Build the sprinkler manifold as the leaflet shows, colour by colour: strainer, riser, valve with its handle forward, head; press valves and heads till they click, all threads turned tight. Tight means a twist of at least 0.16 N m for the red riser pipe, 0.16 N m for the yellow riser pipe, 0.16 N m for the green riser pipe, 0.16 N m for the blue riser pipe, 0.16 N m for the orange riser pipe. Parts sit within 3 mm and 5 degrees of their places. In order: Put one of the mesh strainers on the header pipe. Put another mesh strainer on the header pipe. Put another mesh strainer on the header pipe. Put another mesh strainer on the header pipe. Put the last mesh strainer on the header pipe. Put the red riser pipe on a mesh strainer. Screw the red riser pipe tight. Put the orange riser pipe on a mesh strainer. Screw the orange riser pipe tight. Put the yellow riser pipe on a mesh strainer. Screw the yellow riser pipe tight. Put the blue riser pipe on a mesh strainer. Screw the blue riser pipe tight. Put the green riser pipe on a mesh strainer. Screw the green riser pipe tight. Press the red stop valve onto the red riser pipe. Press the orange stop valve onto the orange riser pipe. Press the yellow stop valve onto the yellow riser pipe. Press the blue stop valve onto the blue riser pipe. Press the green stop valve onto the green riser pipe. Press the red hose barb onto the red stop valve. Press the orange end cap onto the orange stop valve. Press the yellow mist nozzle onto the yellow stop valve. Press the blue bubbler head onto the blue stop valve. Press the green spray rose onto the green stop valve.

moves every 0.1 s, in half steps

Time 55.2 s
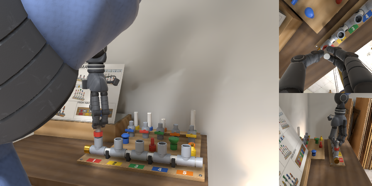C508 R465547440500600500534500406005t500485676i515511677m485514677e541406383

R499500498500596500500e519522505
R499500498502596499500
R497502500502596499500e518520507
R497500500500596500500
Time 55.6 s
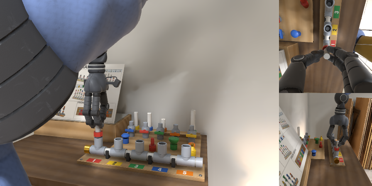C508 R465547439500600500462500407005t500485676i515511677m485514677e544409384

R496500498500596500500e516520505
R496500498500596500500
R496500498502596499500e515520506
R496500498502596499500e514518505
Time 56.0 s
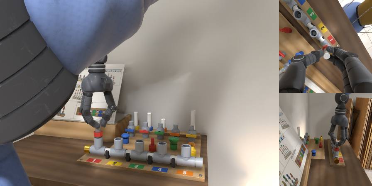C508 R466548439500600500410500457005t500485676i515511677m485514677e547413385

R497500500500596500500e514518505
R496500501500596500500
R496500501502594499500e512518506
R496500501502592499500
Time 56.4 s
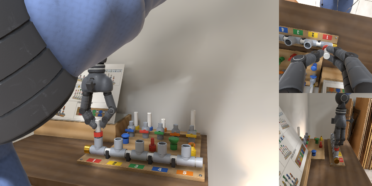C508 R466548438501600500404501527005t500485676i515511677m485514677e549416385

R496500501500592500500e512518506
R496500501500592500500
R496500501500592500500e511518504
R496500501500592500500
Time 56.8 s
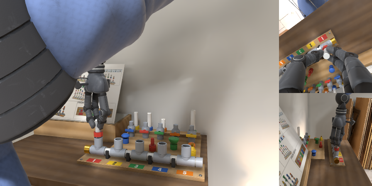C508 R465548438500600500444501583005t500485676i515511677m485514677e551420387

R496500501502584499500e509516506
R497500502502550499500
R498500501500516500500
hold
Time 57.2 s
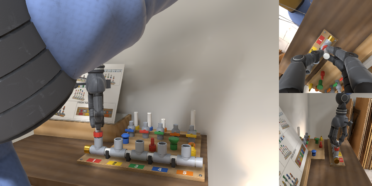C508 R465548438500600500472500596005t500484676i515511677m485514677e552421387

hold
Rt500512495i500494498m500489496
R498500501500498500500t500504499i500498500m500497499
R498500501500494500500t500499500i500501500m500501500
R498500501500484500500t500498500i500502500m500502500
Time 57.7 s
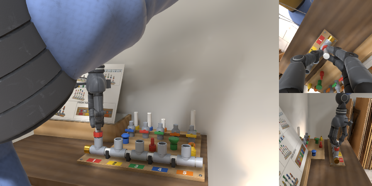C508 R465548438500600500469500595008t500482677i515511677m485514678e552422387

R500500503502454499500t500497500i500504500m500504500e498494497
R501500502502422499500t500496499i500506500m500505500
R500498500499408498500t500496499i500509500m500505500e498488494
R500498500499406498500t500497500i500509501e492484493
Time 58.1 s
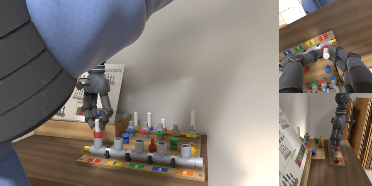C508 R465548438500600500421500562019t500478676i515519677m485520678e551419387

R498498501500406500500i500505501
R498498501500406500500i500501501e495488494
R497498502500406500500
R496498501502406499500e492486496
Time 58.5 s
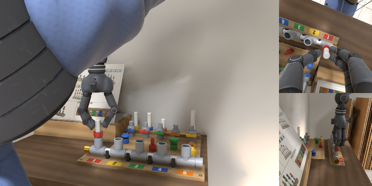C508 R465548439500600500400500494022t500477676i515522678m485521678e549416385

R497498502502406499500m500501500
R496498501499406498500e492488496
R497498500499406498500
R496498501500406500500e491486494
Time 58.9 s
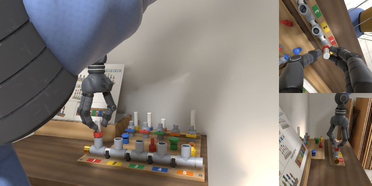C508 R465548439500600500430500429022t500477676i515522678m485522678e546413385

R496498501500406500500
R496498501500406500500e492486496
R496498501500406500500
R496496501502406499500
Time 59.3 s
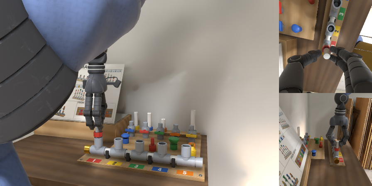C508 R465548440500600500495500400022t500477676i515522678m485522678e544409384

R494498499500406500500e489486496
R493498498500406500500
R496498498500406500500e488486494
R496498498500406500500
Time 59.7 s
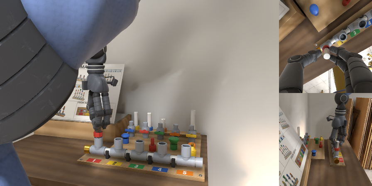C508 R464548440500600500563500422022t500477676i515522678m485522678e540405383

R496498498500406500500e489486496
R498498497500406500500
R496498495500406500500e488486494
R496498495500406500500
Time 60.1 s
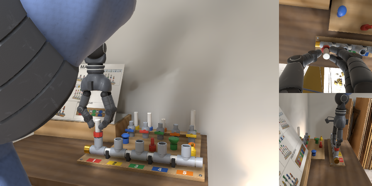C508 R464548439500600500599500484022t500477676i515522678m485522678e537401382

R496498498500406500500e486486495
R499498498500406500500
R498496497500406500500e485484494
R498498497500424500500
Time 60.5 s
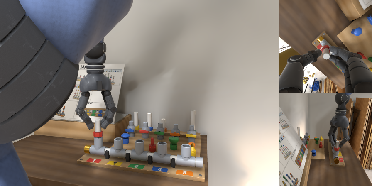C508 R464548438500600499585500552022t500477676i515521678m485522678e533397380

R499498498500462500500
hold
R497498500
hold
Rt500504500i500495500m500496500
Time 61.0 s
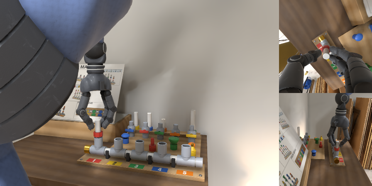C508 R464548438500600499580501560022t500477676i515521678m485522678e532397380

R497498500502502499500
Rt500504500i500495500m500496500
R497498500500502500500t500504500i500495500m500496500
R496498498500504500500t500504500i500495500m500496500
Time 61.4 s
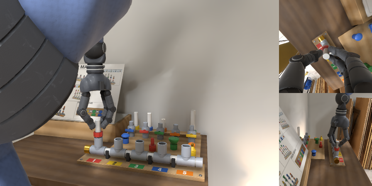C508 R464548438500600500581500559012t500481676i515516678m485517678e532397380

Rt500501500i500495500m500496500
R497498500500502500500i500499500m500501500
R497498500500502500500t500507497i500495497m500496498
R497498500500520500500t500514494i500490495m500490496
